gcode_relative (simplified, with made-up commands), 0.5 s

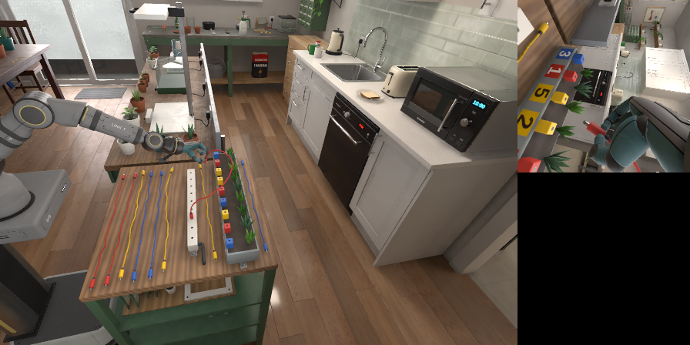R 728 73 988, 68 -37 -63, 58 80 15, 2, tips 15 28 90, 15 48 91, 5 38 53. Base. Camera 696 -763 1595, 22 75 -63, 97 -24 6

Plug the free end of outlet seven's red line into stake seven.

G91 G1 X40.6 Y-57.2 Z-49.1 A-12.6 B-9.4 C7.0 S0.0
